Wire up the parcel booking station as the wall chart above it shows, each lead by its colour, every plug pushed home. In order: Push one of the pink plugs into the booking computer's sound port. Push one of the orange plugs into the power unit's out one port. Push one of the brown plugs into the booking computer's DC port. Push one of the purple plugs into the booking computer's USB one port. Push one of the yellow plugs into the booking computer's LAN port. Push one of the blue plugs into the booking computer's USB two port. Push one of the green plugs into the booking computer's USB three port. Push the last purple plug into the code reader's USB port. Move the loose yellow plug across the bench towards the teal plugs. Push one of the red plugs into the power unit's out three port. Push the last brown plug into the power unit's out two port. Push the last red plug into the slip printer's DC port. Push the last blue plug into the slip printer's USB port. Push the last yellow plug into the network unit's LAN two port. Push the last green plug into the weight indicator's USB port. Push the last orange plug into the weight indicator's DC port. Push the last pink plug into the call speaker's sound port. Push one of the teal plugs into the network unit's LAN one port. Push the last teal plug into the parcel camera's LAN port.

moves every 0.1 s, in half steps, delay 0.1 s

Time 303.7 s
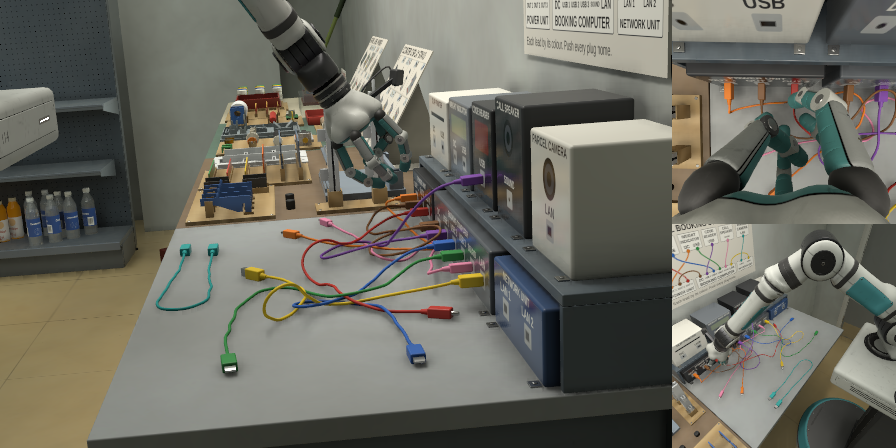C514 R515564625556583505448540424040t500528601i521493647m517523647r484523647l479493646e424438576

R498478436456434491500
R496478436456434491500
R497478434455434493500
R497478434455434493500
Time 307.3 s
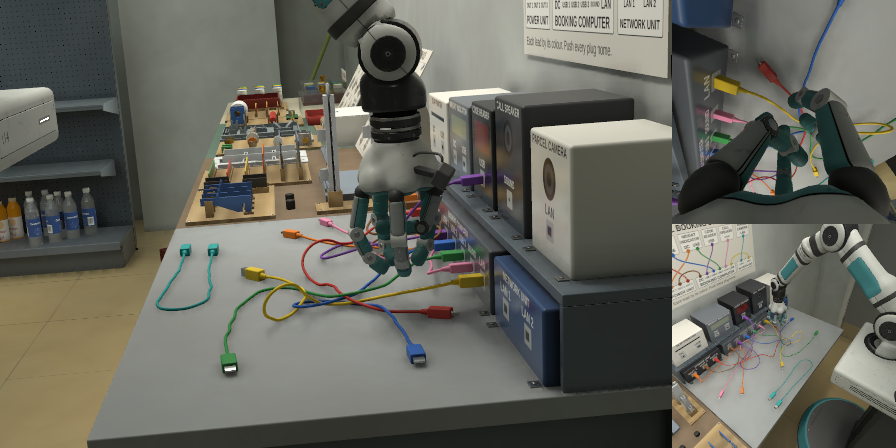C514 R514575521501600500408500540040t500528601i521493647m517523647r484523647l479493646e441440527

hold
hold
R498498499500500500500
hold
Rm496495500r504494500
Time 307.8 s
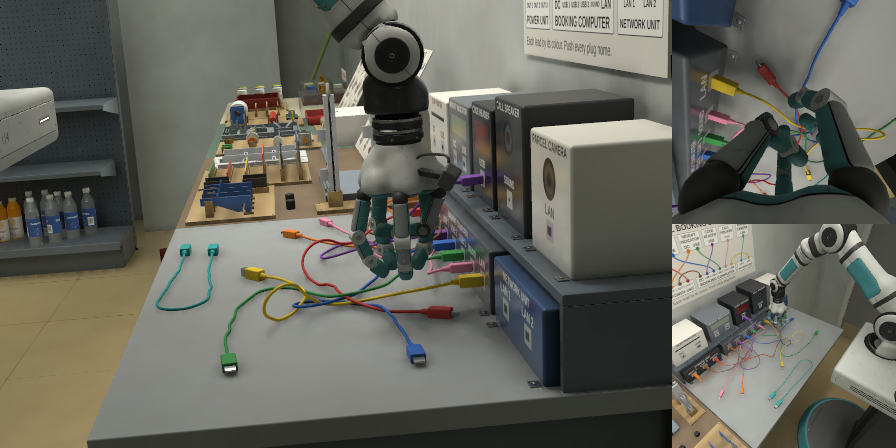C514 R514575521500600500408500539040t500528600i521493647m517523647r484523647l479493646e441440527

hold
Rm496495500
Rm497496499
Rm498498500
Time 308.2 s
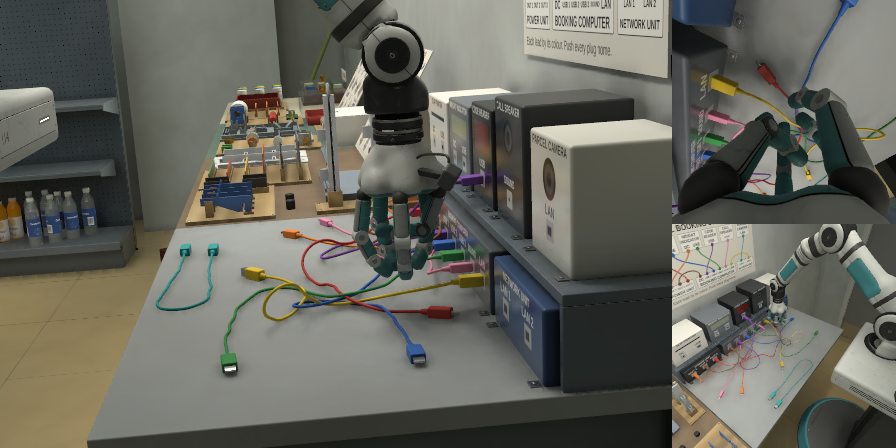C514 R514575521500600500408500539032t500528600i521493647m513518647r487517647l479493646e441440527

Rm499499500
hold
hold
hold
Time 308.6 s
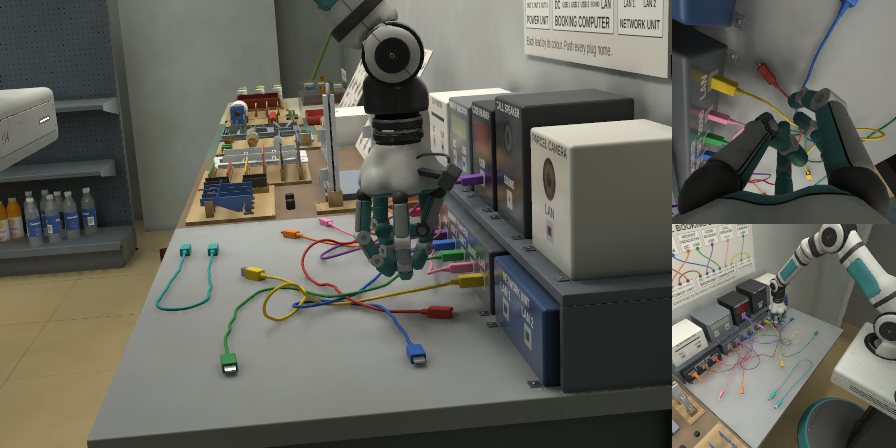C514 R514575521500600500408500539030t500528600i521493647m512517647r488517647l479493646e441440527

hold
Rl494498500
Rl490497503
Rl487496504
Rl487496504
Rl487496503
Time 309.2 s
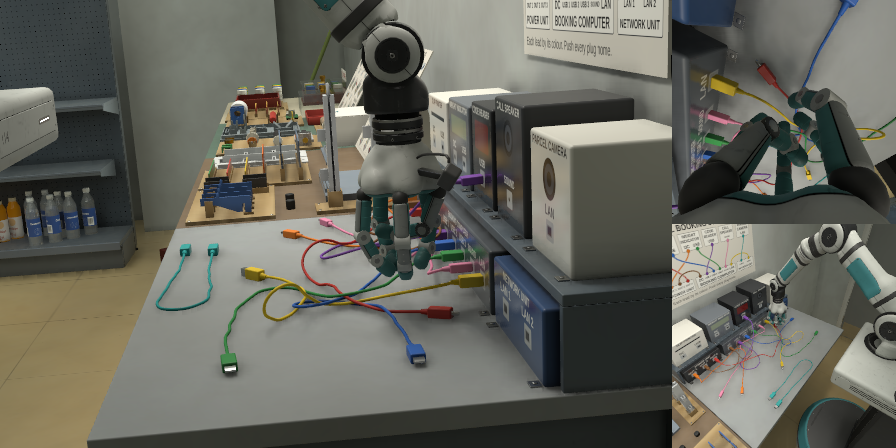C514 R514575521500600500408500539030t500528601i521493647m512517647r488517647l468490650e441440527

Rt500500499l487496502
Rl486496502
Rl486496501
Rl486495500
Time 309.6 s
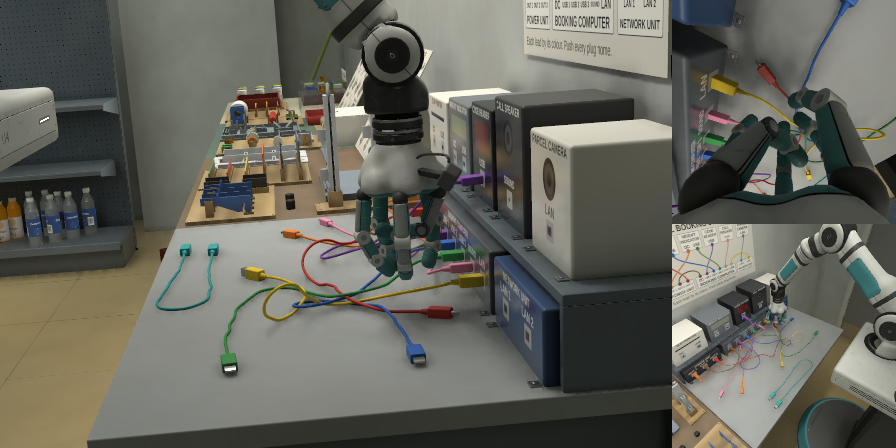C514 R514575521500600500408500539030t500528600i521493647m512517647r488517647l452485653e441440527

Rl486495500
Rl486495499
Rl486496498
R498498495l487496497
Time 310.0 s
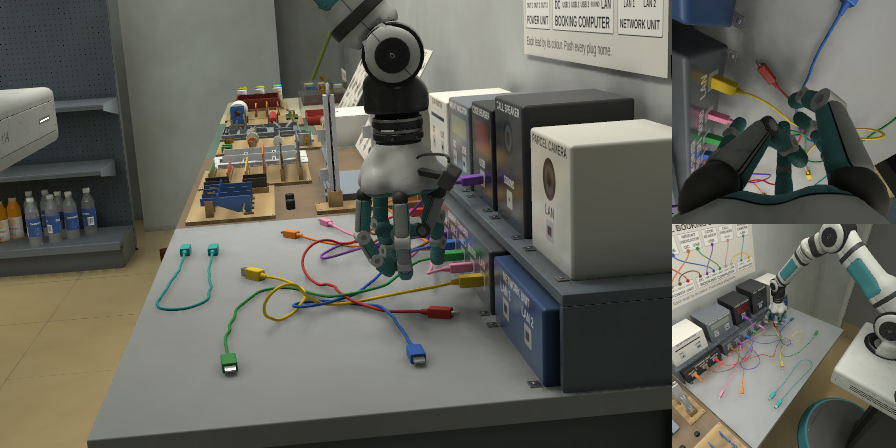C514 R514575521500600500408500539030t500528599i521493647m512517647r488517647l435479653e441440527

R490498470493504506500l488496497
R479496444487506512500l489496497
R477496430485506516500l491497497
R480500433486506514500
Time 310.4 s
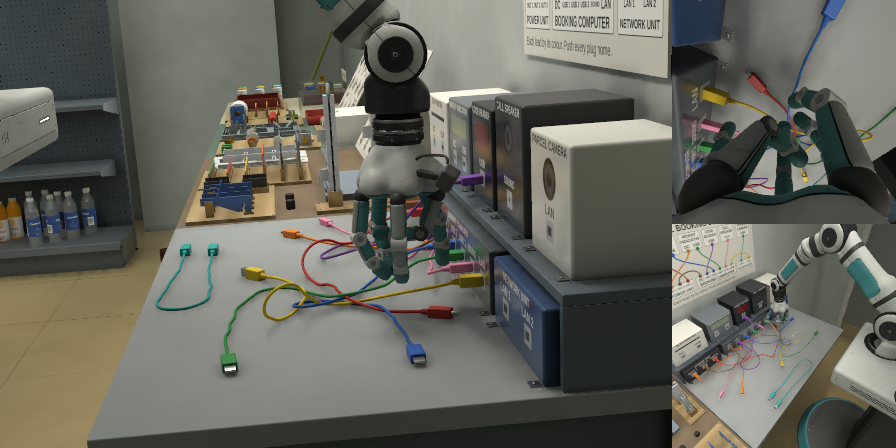C514 R511574513495600494409498542030t500528600i521493647m512517647r488517647l420474649e441441524

R489522457490504509500l497499498
R499542487
R503534499
hold
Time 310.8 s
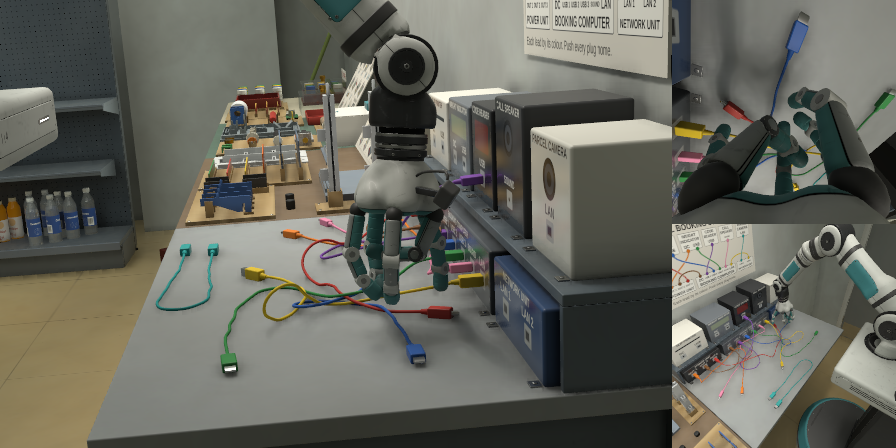C514 R509580506489599489410495544030t500528600i521493647m512517647r488517647l417473647e445447522

hold
hold
hold
hold
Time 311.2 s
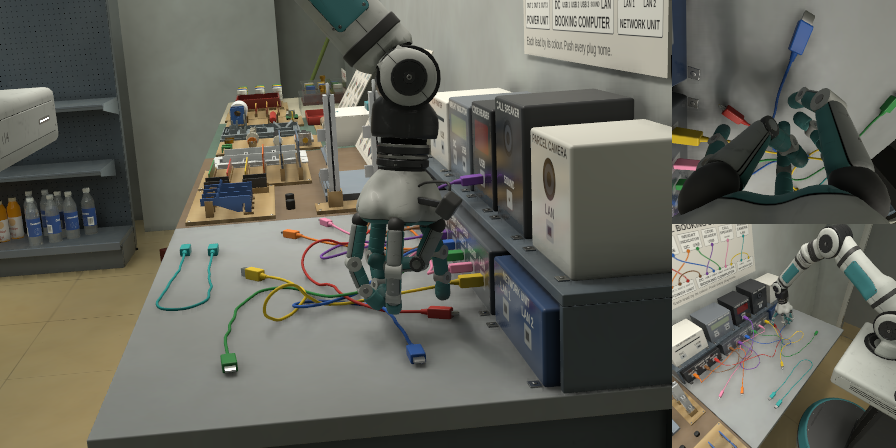C514 R510581506489599488410495544030t500528600i521493647m512517647r488517647l416473647e445447522

hold
R498510499
R498520499
R500518500
R498508499
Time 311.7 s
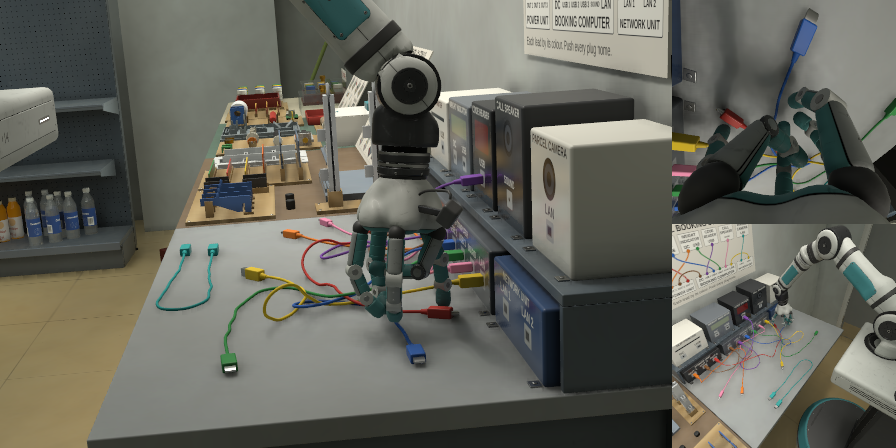C514 R510584506489599488410495544030t500528600i521493647m512517647r488517647l416473647e446449522

R492502493
R486500486
R485498479
R484498476
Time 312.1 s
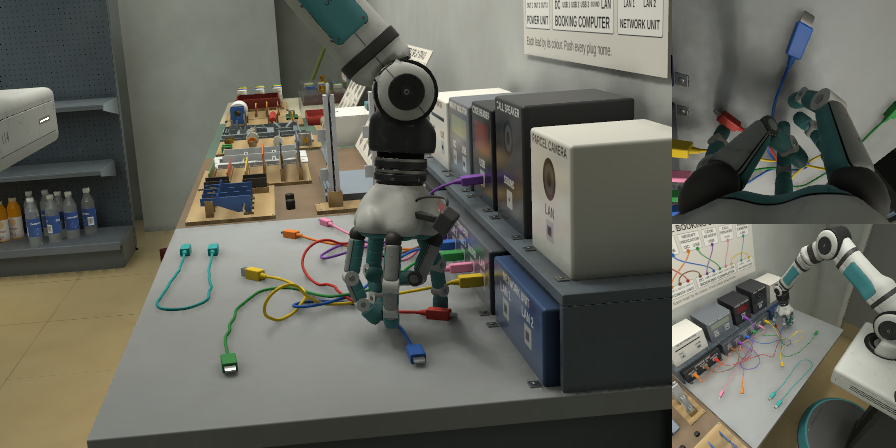C514 R508584503489599488410495544030t500528600i521493647m512517647r488517647l416473647e445448521

R484498476
R485496479
R492480488
R498460499
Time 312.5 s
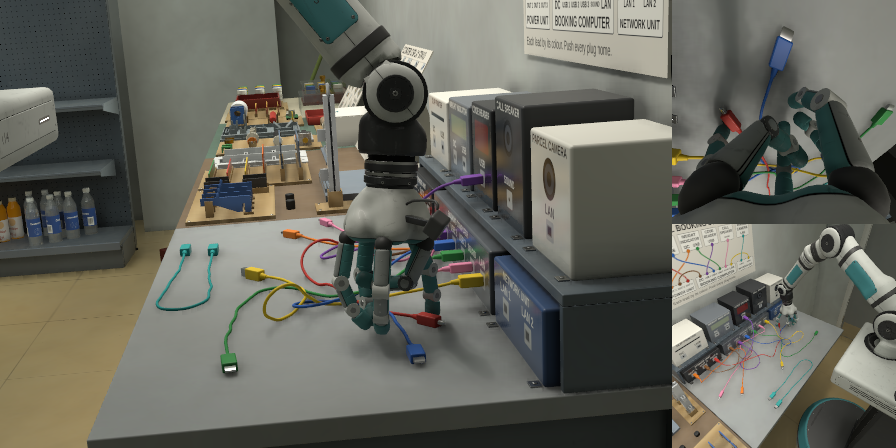C514 R506583499489599489410495544030t500528600i521493647m512517647r488517647l416473647e444446519

R506442513
R512436524503502499500
R515458543507512492500
R515486558510520487500
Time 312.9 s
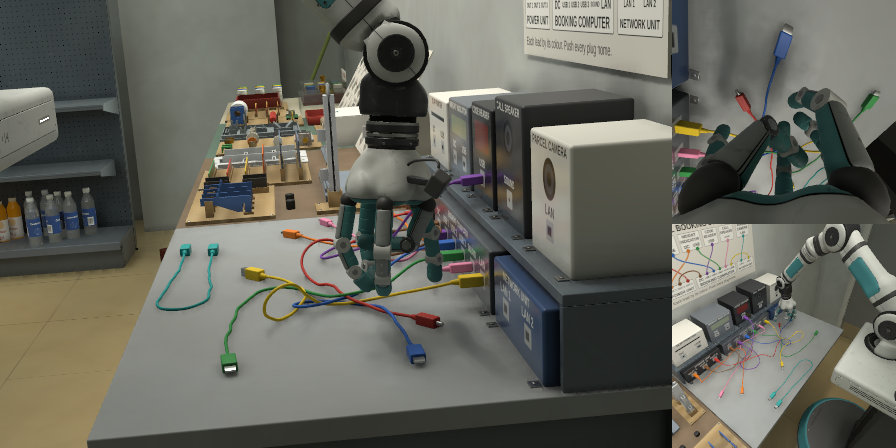C514 R508572504491599491412497547030t500528599i521493647m512517647r488517647l416473647e440440521

R515500569513526484500
R515500564513524484500
R508498540508516490500
R501500513
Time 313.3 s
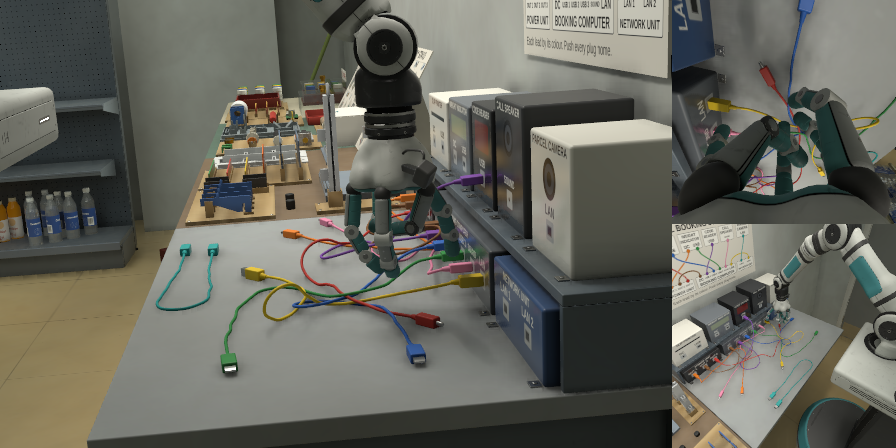C514 R511572517500600499420501560030t500528600i521493647m512517647r488517647l416473647e439438525

hold
hold
Rl501500500
Rl514504504
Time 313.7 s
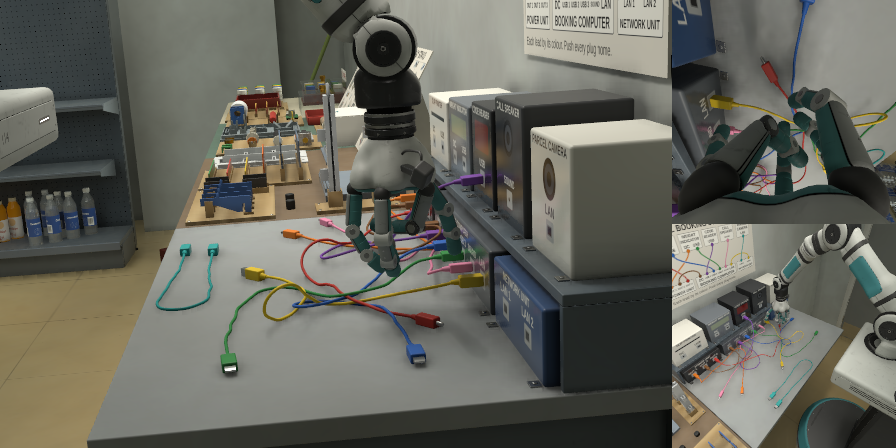C514 R511572517500600500420501560030t500528600i521493647m512517647r488517647l417473647e439438525

hold
Rl514505504
Rl514505503
Rl514505502
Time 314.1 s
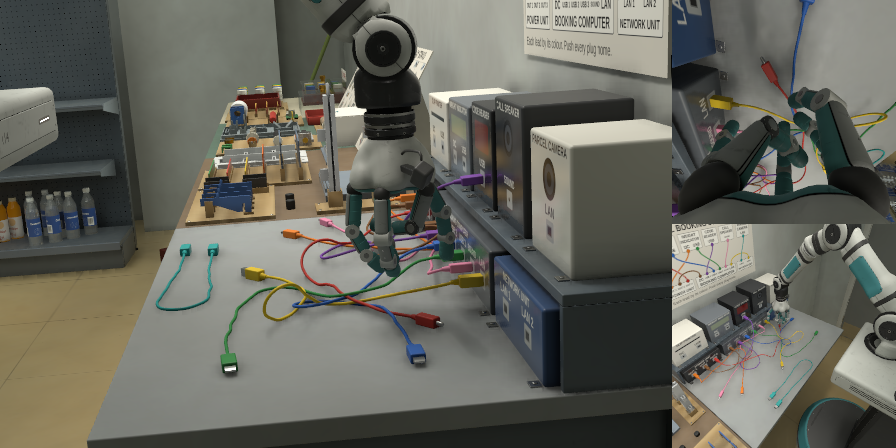C514 R511572517500600500420500560030t500528600i521493647m512517647r488517647l433478651e439438525

Rl514505501
Rl514505501
Rl514504500
Rl514504499
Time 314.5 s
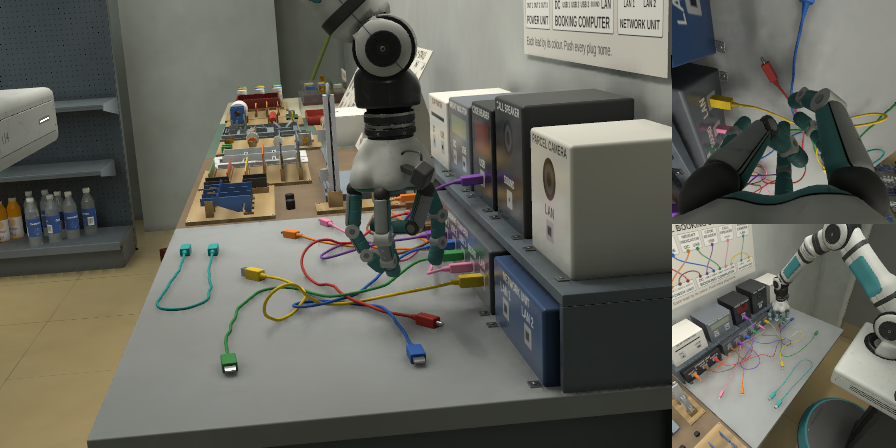C514 R511572517500600500420500560030t500528600i521493647m512517647r488517647l450484653e439438525

Rl514504499
Rl513505498
R499500497l513505497
R507514492501508498500l513504497
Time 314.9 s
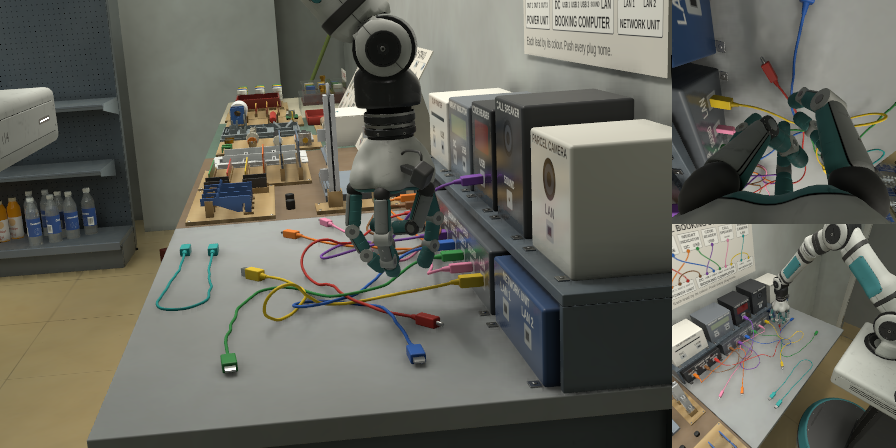C514 R511573517500600500420500560030t500528600i521493647m512517647r488517647l467489651e439438525

R517530485501516498500l512504496
R520538482500520500500
R522538483500518500500
R513540488500510500500
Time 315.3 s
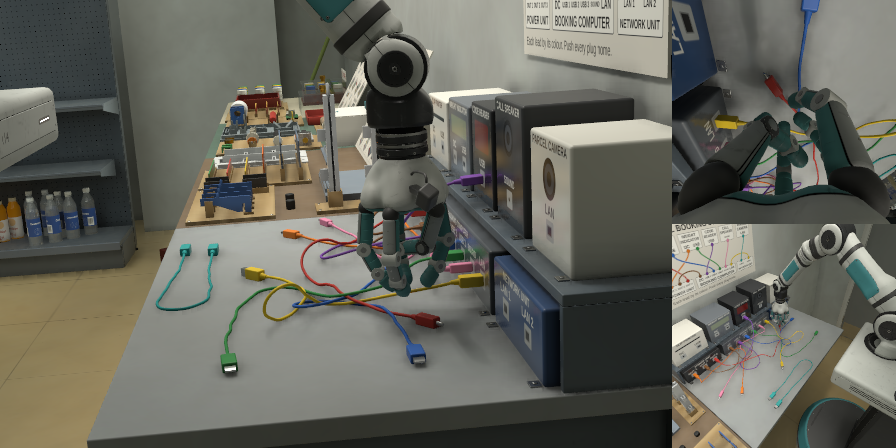C514 R516580514500600500429500570030t500528600i521493647m512517647r488517647l478493647e444445523

R507542494
R502532496
R501520498
R498510499
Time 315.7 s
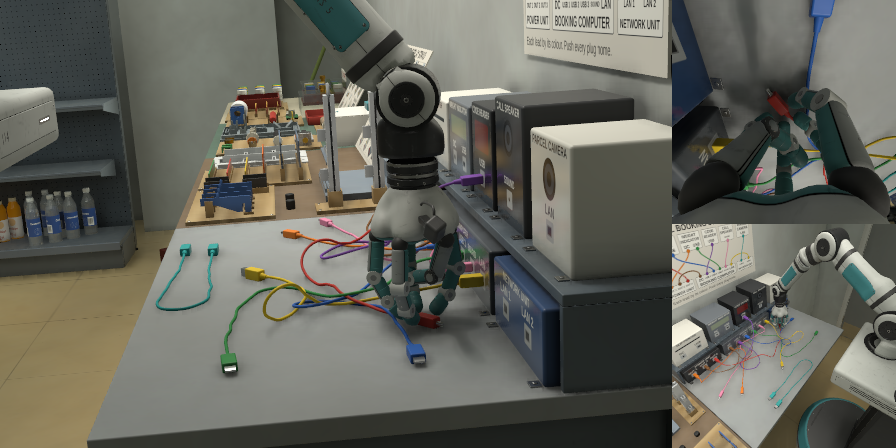C514 R517587513500600500429500571030t500528600i521493647m512517647r488517647l478493647e447450522

hold
Rr501500500
hold
hold
Rr500499499
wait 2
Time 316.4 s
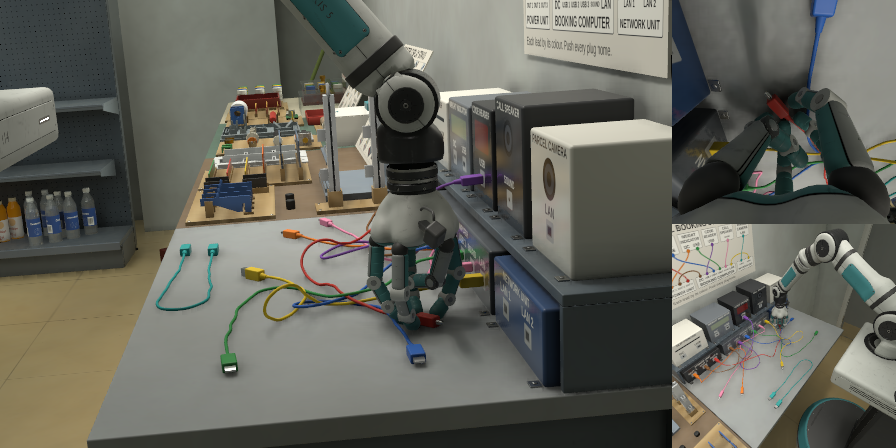C514 R517588513500600500429500571029t500528600i521493647m512517647r488516646l478493647e447451522

Rr500501500
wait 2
Ri495502500l506502500
hold
Ri495503500l506502500
R498498499i495503500l506502500
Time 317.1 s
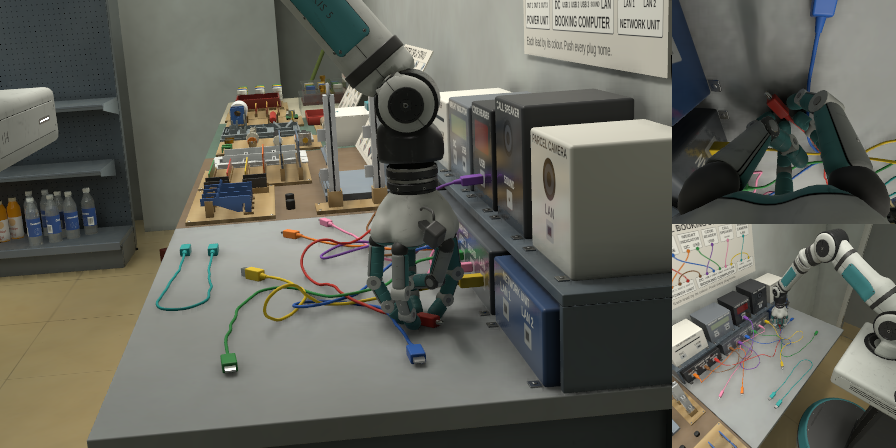C514 R517588513500600500429500571030t500528599i517494647m512517647r488517646l483495647e447451522

Ri494502500l506502500
Ri494501500l506502500
Ri494501499l505501499
Ri494501499l508502497
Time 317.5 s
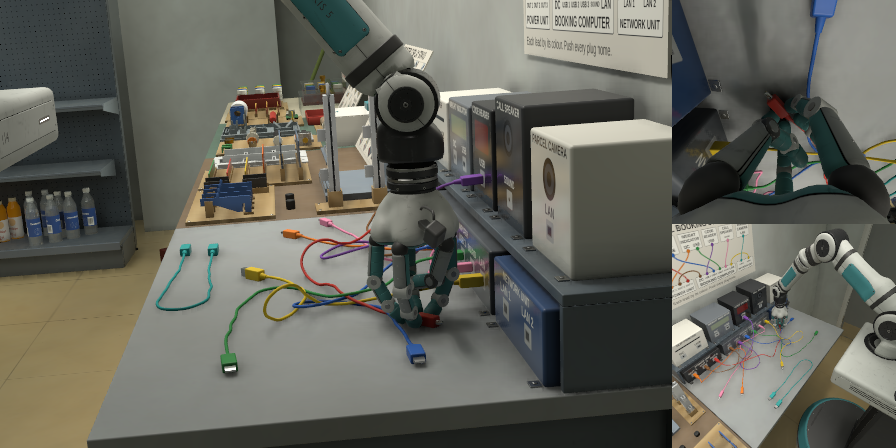C514 R517588513500600500429501571030t500528600i513496648m512517647r488517646l487496648e447451522

Ri492501497l511502495
Ri489501496l512502494
Ri488501494
Rl512501494
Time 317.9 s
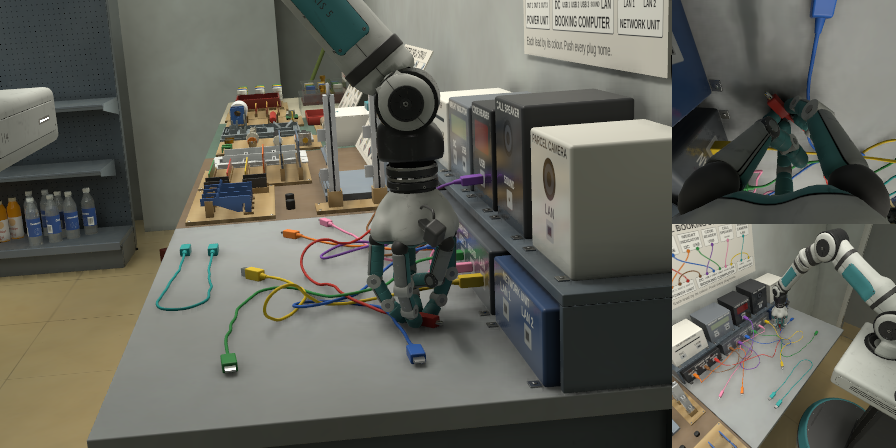C514 R517587513500600500429501571030t500528599i513497649m512517647r488517646l488497648e447451522

R497496501i489500494l512500493
R491468505
R484436513501498498500
R471408536497478492500
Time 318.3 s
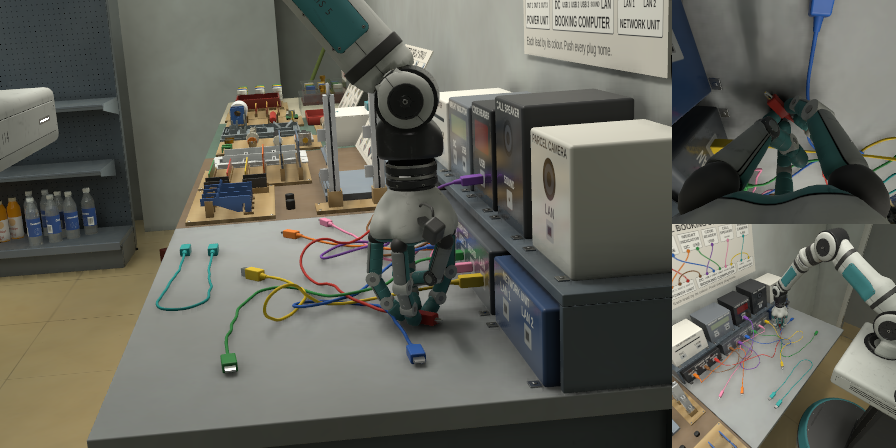C514 R516583514500600500429501571030t500528600i513496649m512517647r488517646l489496648e444445523

R461394558495456485500
R471390577494446483500
R487396585494444483500
R498402594493444484500
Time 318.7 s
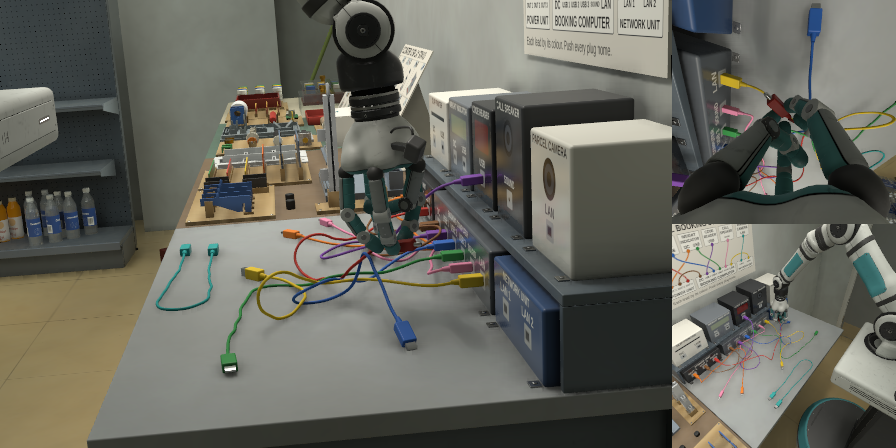C514 R510562527512599498412512545030t500528599i513496649m512517647r488517646l489496648e428426532

R500408601493448484500
R499432614495454485500
R499460625496462488500
R502484633499474493500
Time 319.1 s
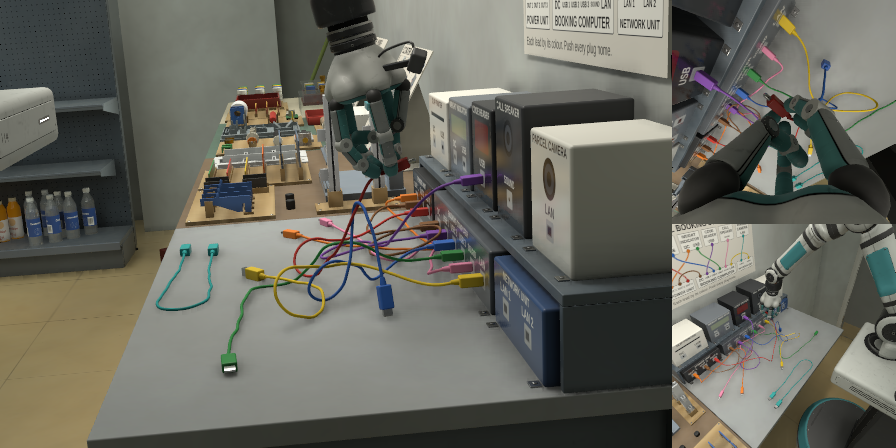C514 R511545550524597500403524510030t500528600i513496649m512517647r488517646l489496647e418418541

R501494636500486496500
R501498636501494498500
R501498636501496498500
R501500636501496498500
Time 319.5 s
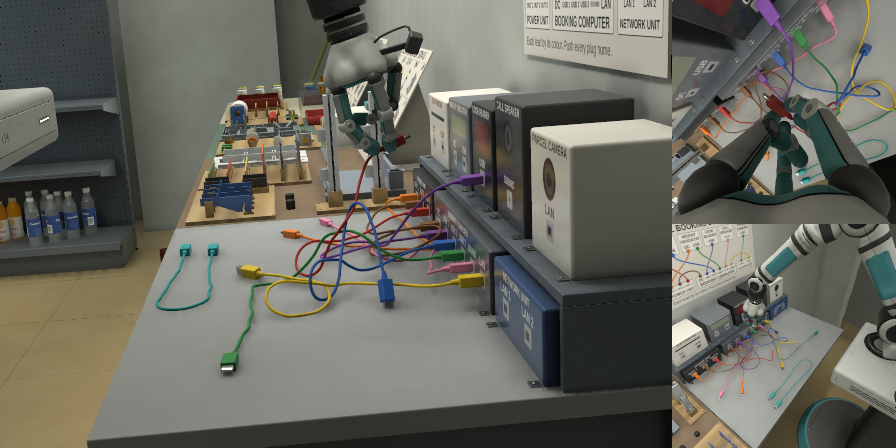C514 R511544579527596501404527500030t500528600i513495649m512517647r488517646l489497647e419421552

R499500636501496498500
R501500636501496498500
R502500634501496498500
R502500634503496499500
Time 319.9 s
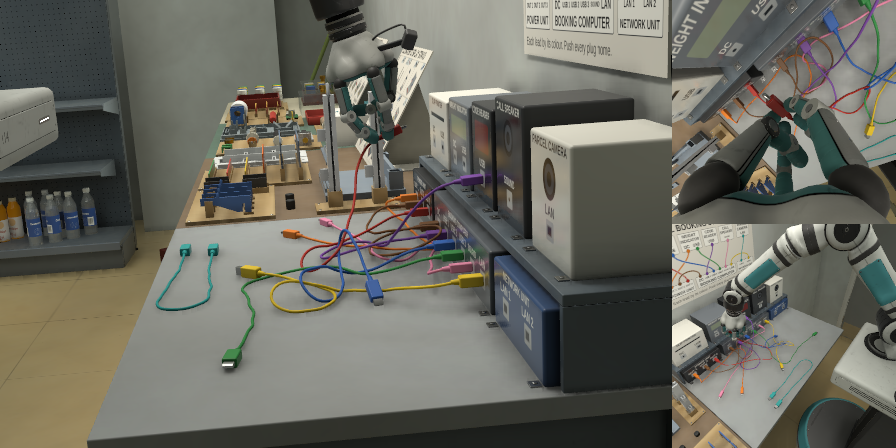C514 R512545609528596501404528497030t500528600i513495649m512517647r488517646l489497647e422429566

R501500636503496499500
R501500636501496498500
R501502632501494498500
R506518619
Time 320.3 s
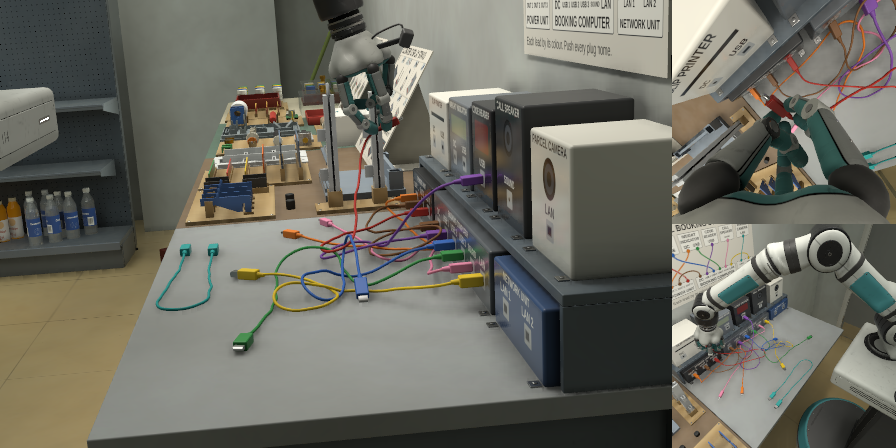C514 R512545639528596502404528494030t500528600i513495649m512517647r488517646l489497647e424441580

R512540593501496498500
R515556543
R517556496
R510534480
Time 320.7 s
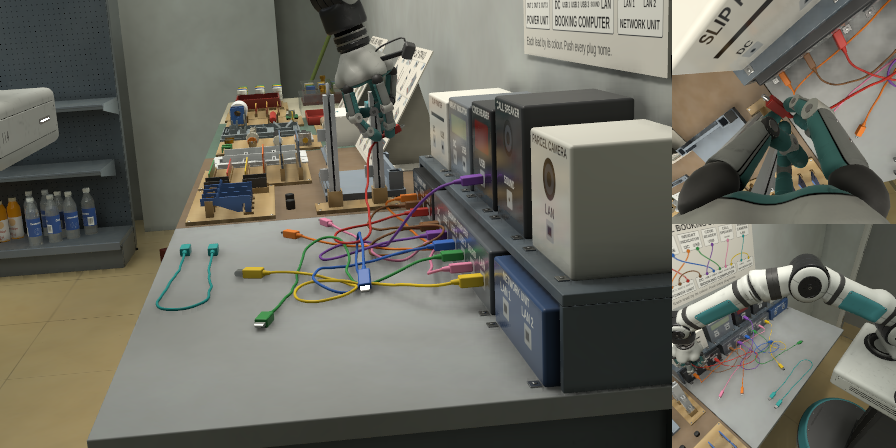C514 R515555654529596502405529492030t500528599i513495649m512517647r488517646l489497647e428456588

R502510490503498499500
hold
hold
R499498497
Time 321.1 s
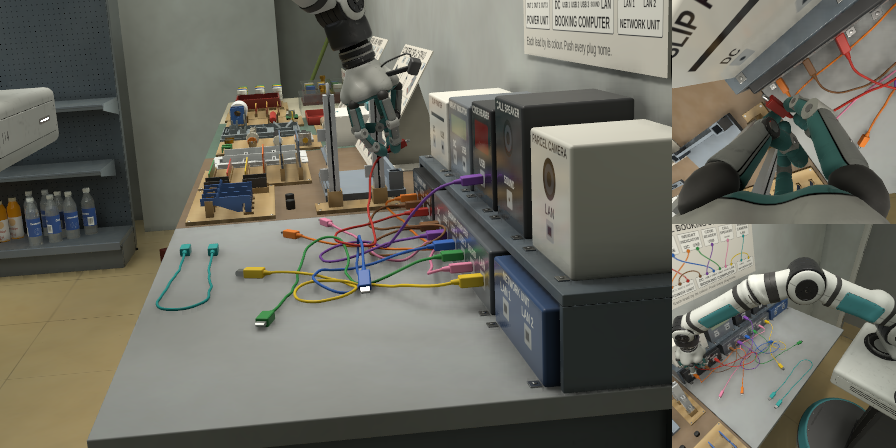C514 R516558653529596503405529491030t500528600i513495649m512517647r488517646l489497647e429456587

hold
hold
hold
hold
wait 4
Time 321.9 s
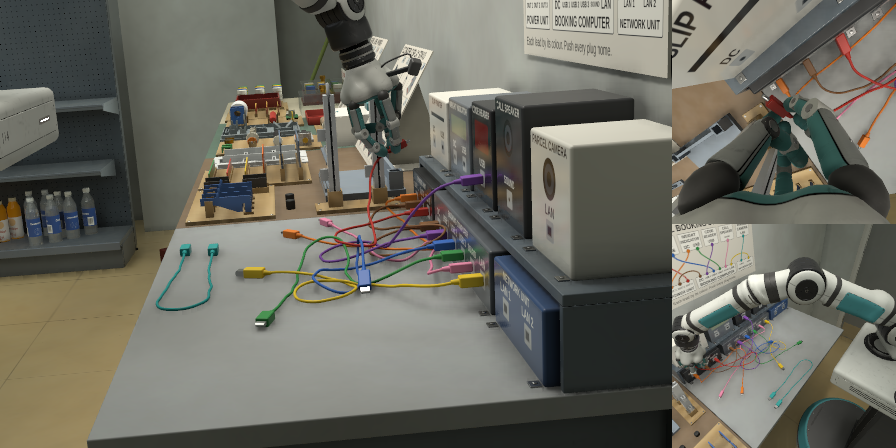C514 R516558653529596503405529491030t500528599i513495649m512517647r488517646l489497647e429456587

hold
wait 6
R509500499500508496500
R520502499500518494500
R523504501500522494500
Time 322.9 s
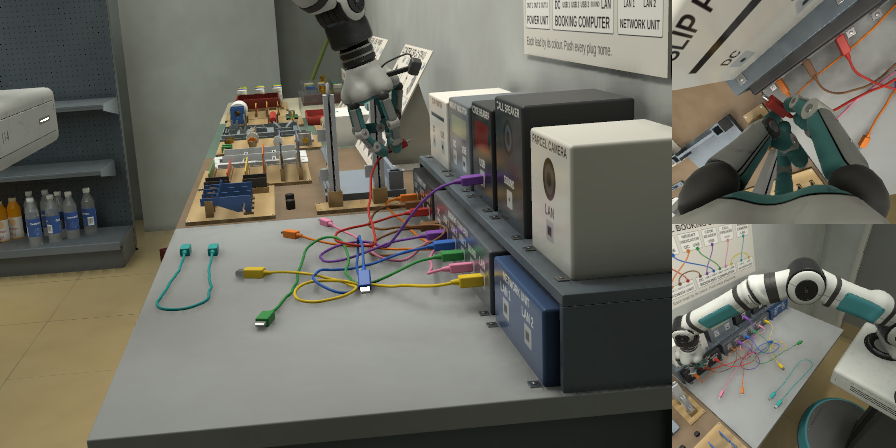C514 R517558653531595502405531495030t500528600i513495649m512517647r488517646l489497647e429458588

R525504502499520493500
R525502502
R523498501501504498500
R513496499
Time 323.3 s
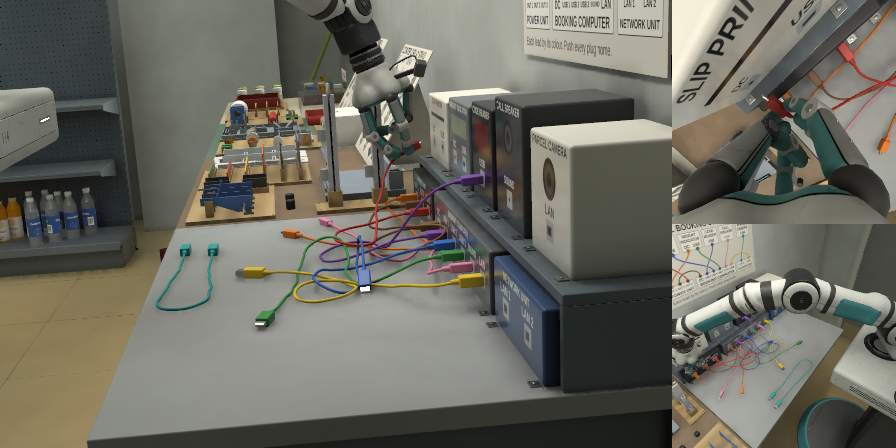C514 R523559653534594497406534505030t500528599i513495649m512517647r488517646l489497647e432465590

R503498497501500498500
R499496497
hold
hold
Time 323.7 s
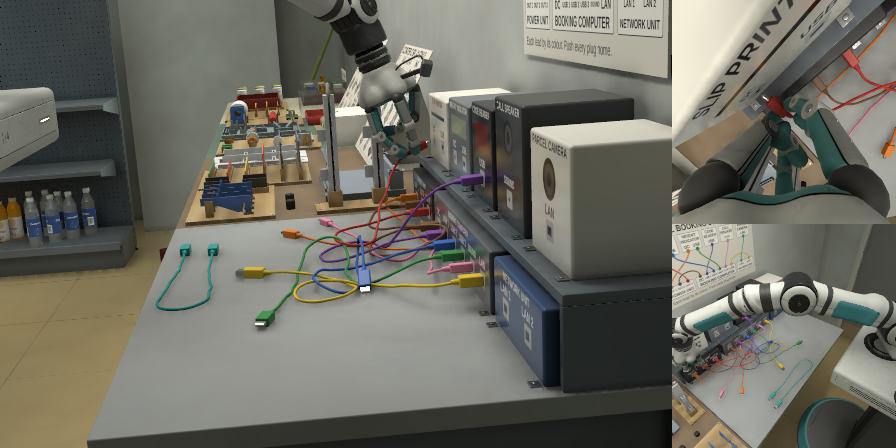C514 R525559654535594498406535506030t500528600i513495649m512517647r488517646l489497647e432466590

hold
hold
hold
hold
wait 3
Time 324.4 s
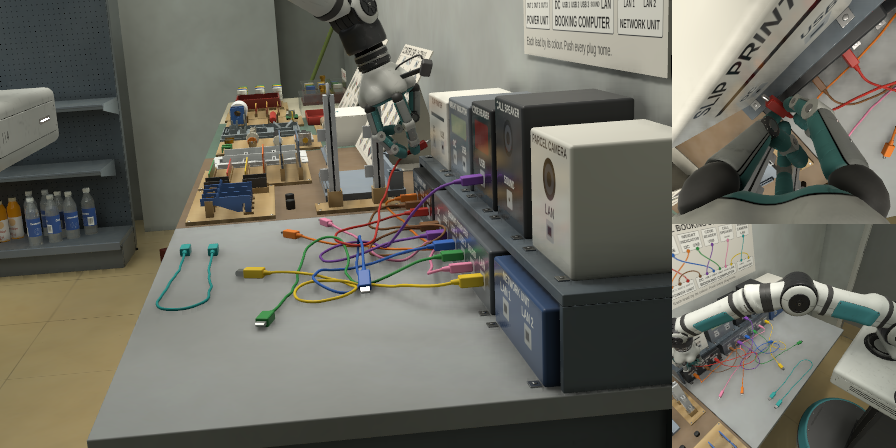C514 R525559654535594498406535506030t500528600i513495649m512517647r488517646l489497647e432466590

hold
hold
hold
hold
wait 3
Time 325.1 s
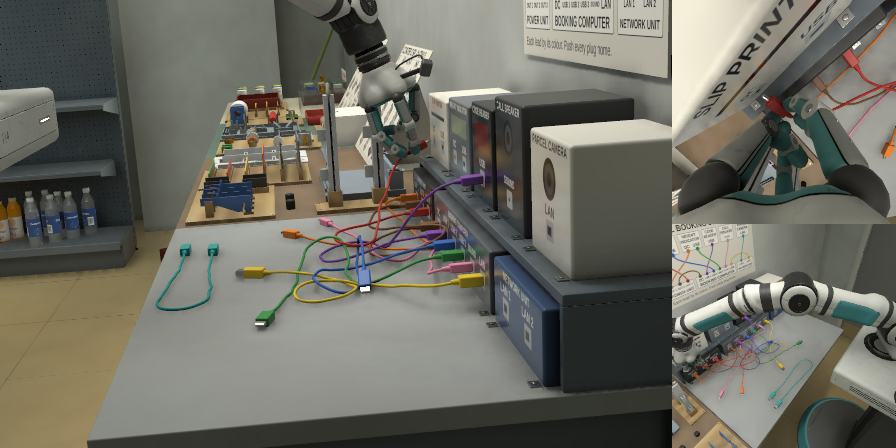C514 R525559654535594498406535506030t500528599i513495649m512517647r488517646l489497647e432466590

R501496498500502500500
R505496498
R509496499500502500500
R511496500
R505492498502498496500
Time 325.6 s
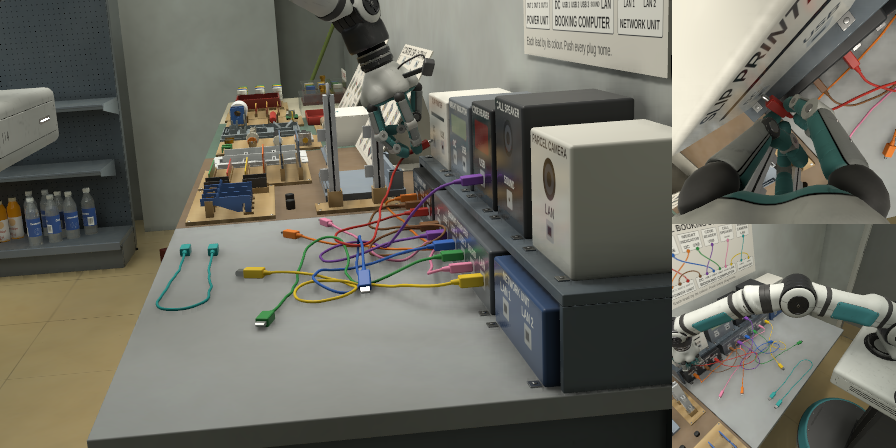C514 R526559654534594497406535507030t500528600i513495649m512516647r488517646l489497647e433469590

R501486498500494494500
R499476497500490489500
R499478497500490489500
R499482497501492492500
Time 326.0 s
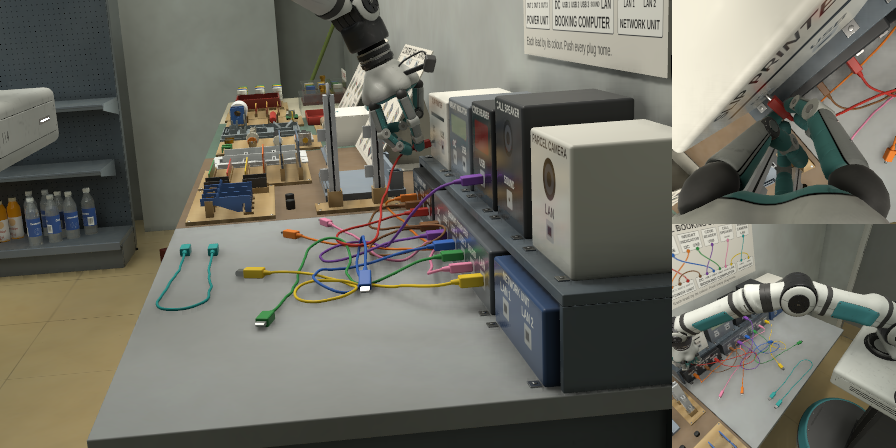C514 R527557654539592499408539502030t500528599i513496649m513517647r488517646l489499647e431463589

hold
R498496499500500500500
hold
hold
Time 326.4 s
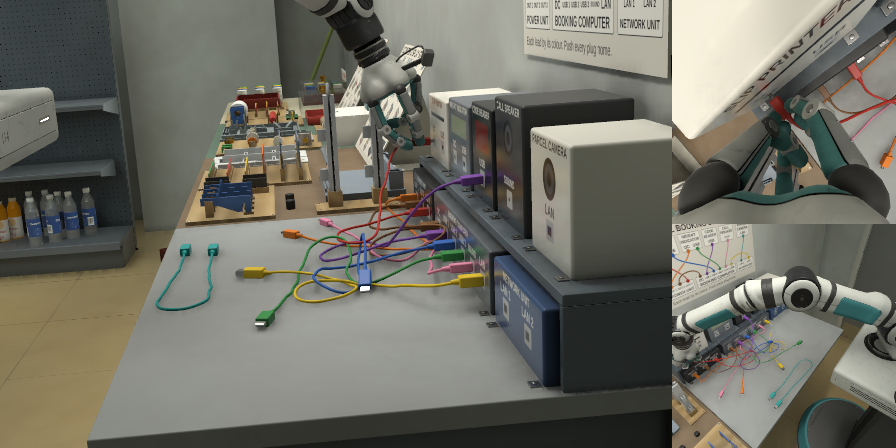C514 R527556654541591500409541500030t500528600i513496649m513517647r488517646l489499647e431462589

hold
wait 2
Ri494501496m496496500r503495500l503497500
Ri492501496l504495500
Ri491500495m496495500r503495500l505494499
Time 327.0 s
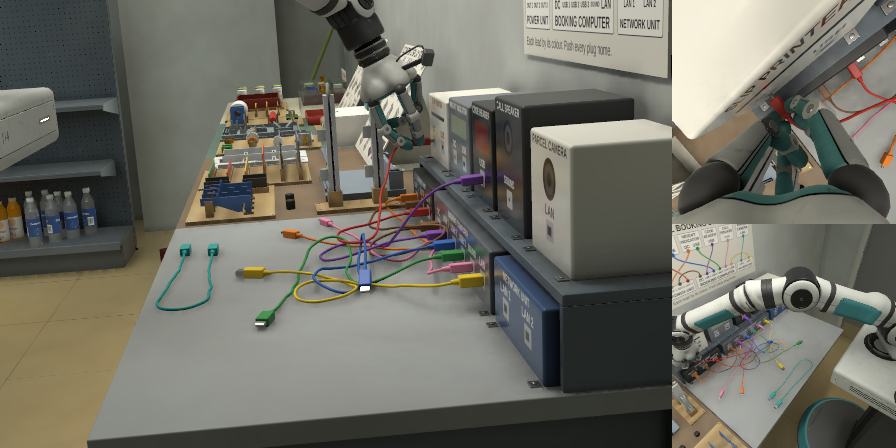C514 R527556654541591500409541500026t500528599i513497648m511515648r490514647l487497648e431462589

Ri488500493m495495499l509495496
Ri487501493m494495499r503496500l510496495
Ri487501493m493494496r504496499l511497494
hold
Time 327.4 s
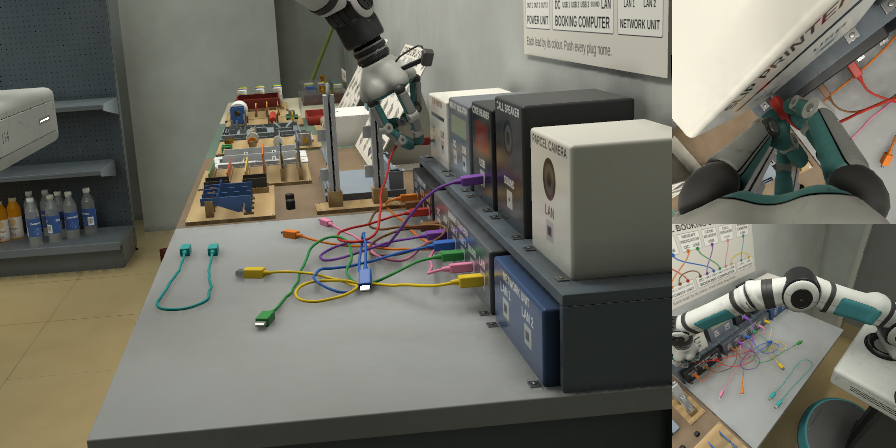C514 R527556654540591500409540500023t500528600i512495647m509512648r490511648l487494649e431462589

Ri498502499m499499498r502500499l504503498
Ri496504498m499501498r502501498l507506496
Ri494505497r503503499l510508494
Ri491505496m496499498r503501498l511507493
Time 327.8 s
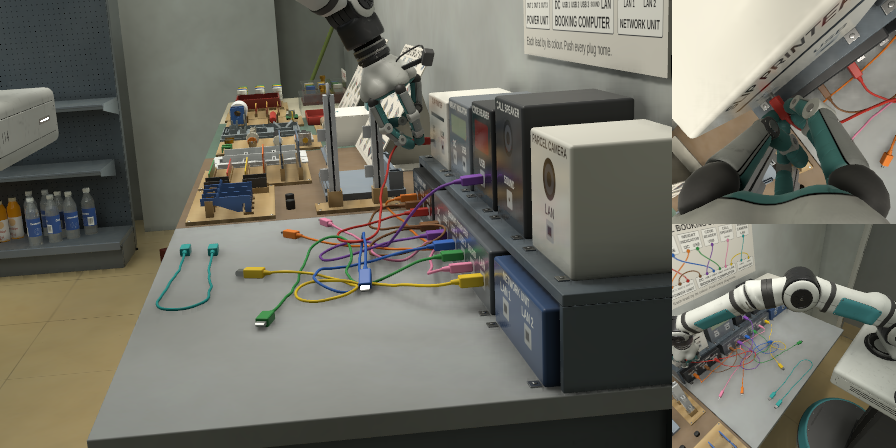C514 R527556654541591500409541500026t500528599i513497648m511514648r491514647l487498648e431462589

Ri490504495m494496497r504498498l512504493
Ri488502494m491493495r504494497l513501493
hold
hold
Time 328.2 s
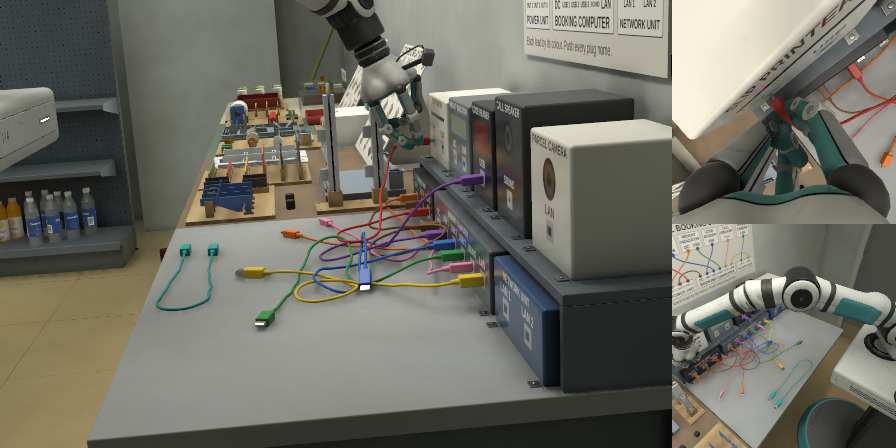C514 R527556654541591500409541500025t500528600i512498648m510514647r491514647l488498648e431462589

R497496497
Ri497499498m498497499r501498500l503499499
Ri495498497m497495498r502496499l505498497
Rm496493498r503494499l508498496
